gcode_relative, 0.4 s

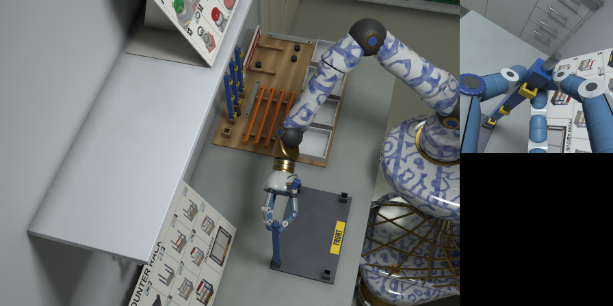R 471 423 263, -5 92 -40, 100 5 0, 9, tips 0 -19 147, 7 7 144, -7 7 143. Base. Camera 287 1074 1684, 21 -50 -84, -96 -28 -8

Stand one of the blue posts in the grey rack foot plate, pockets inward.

G91 G1 X-0.6 Y-2.2 Z-2.1 A0.0 B0.0 C0.0 S0.0
